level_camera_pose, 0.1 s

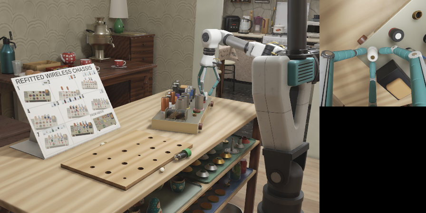R 250 467 1894, -3 100 2, -100 -3 -6, 33, tips 0 -23 199, 20 12 199, -20 11 199. Base. Camera 548, 1 28 96, 100 -3 0
R562617723497600502400497494033t500500500i500500500m500500500 B500500500

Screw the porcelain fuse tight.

R563616723497600503423499436033i500500501
